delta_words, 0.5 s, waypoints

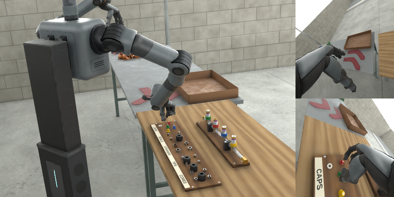R 49 799 1881, 0 100 0, 48 0 88, 15, tips 17 25 108, 26 68 109, 6 44 75, -13 40 67. L -218 310 2186, 0 100 0, -61 0 -79, 96, tips 17 13 122, 29 -106 123, 6 -107 125, -18 -107 121. Base. Camera 841, -2 34 94, 100 7 0

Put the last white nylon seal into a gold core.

R left 33 down 22 away 8 ccw 2 open 1t500500500i500500500m500500500r500500499 L right 0 B500500500
